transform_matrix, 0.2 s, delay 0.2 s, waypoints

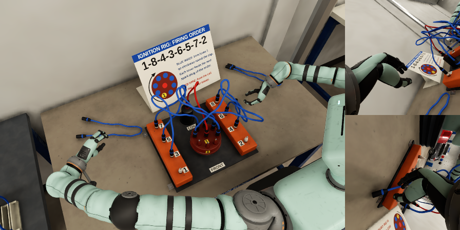R 540 -164 80, 57 53 -63, -77 61 -18, 23, tips 13 22 104, 20 57 106, 6 57 105. L 524 513 240, 49 -57 -66, -40 52 -75, 22, tips 13 -22 105, 20 -57 105, 5 -57 105. Base. Camera 4 460 1052, 52 -22 -83, -43 -90 -3
right matrix: -0.287 -0.768 0.573 0.540 -0.585 0.614 0.529 -0.164 -0.758 -0.184 -0.626 0.080; gripper: 0.023; thumb: 0.013 0.022 0.104; index: 0.020 0.057 0.106; middle: 0.006 0.057 0.105
left matrix: -0.772 -0.401 0.494 0.524 -0.635 0.523 -0.568 0.513 -0.030 -0.752 -0.658 0.240; gripper: 0.022; thumb: 0.013 -0.022 0.105; index: 0.020 -0.057 0.105; middle: 0.005 -0.057 0.105
base: 0.000 0.000 0.000

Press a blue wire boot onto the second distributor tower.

right matrix: 0.000 -0.830 0.558 0.536 -0.660 0.419 0.624 -0.168 -0.751 -0.369 -0.547 0.074; thumb: 0.012 0.021 0.105; index: 0.020 0.058 0.105; middle: 0.006 0.056 0.105
left matrix: -0.773 -0.408 0.486 0.524 -0.634 0.516 -0.577 0.513 -0.015 -0.754 -0.657 0.240; gripper: 0.023; index: 0.020 -0.057 0.106
